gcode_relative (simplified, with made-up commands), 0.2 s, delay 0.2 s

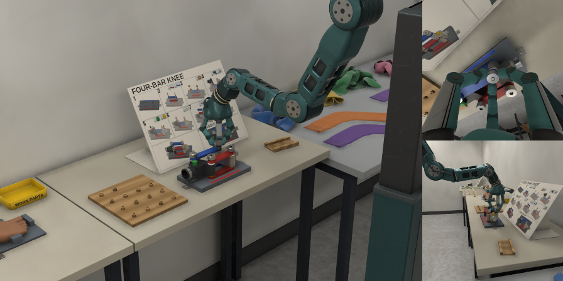R 559 -51 96, 0 0 -100, -97 -23 0, 23, tips 0 -19 152, 17 10 151, -18 11 152. Base. Camera -677 1552 1052, 56 -71 -42, -79 -62 -1

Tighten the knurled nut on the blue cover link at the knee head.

G91 G1 X-0.5 Y-0.5 Z1.3 A0.0 B0.0 C8.9 S27.5
M100 (middle) -1.0 0.6 -0.2
